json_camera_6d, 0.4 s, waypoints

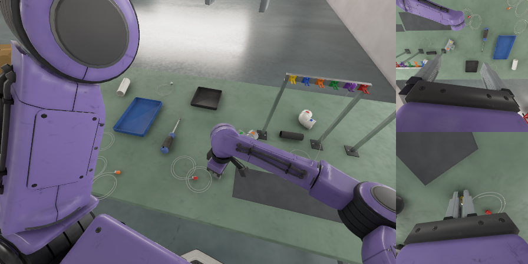R 75 154 655, 0 64 77, -57 63 -53, 11. L 71 -248 329, 0 64 77, -91 -32 27, 94. Base. Head 25 50. Camera 616, 0 -64 -77
{"right": {"position": [0.075, 0.154, 0.655], "rotation": [0.825, 0.430, -0.367, -0.565, 0.633, -0.529], "gripper": 0.011}, "left": {"position": [0.071, -0.248, 0.329], "rotation": [-0.423, 0.695, -0.582, -0.906, -0.324, 0.272], "gripper": 0.094}, "base": [0.000, 0.000, 0.000], "head": [0.436, 0.872]}

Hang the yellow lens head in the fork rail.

{"right": {"position": [0.076, 0.143, 0.643], "rotation": [0.825, 0.431, -0.365, -0.565, 0.634, -0.528], "gripper": 0.000}, "left": {"position": [0.071, -0.248, 0.329], "rotation": [-0.423, 0.695, -0.582, -0.906, -0.324, 0.272], "gripper": 0.094}, "base": [0.000, 0.000, 0.000], "head": [0.436, 0.871]}
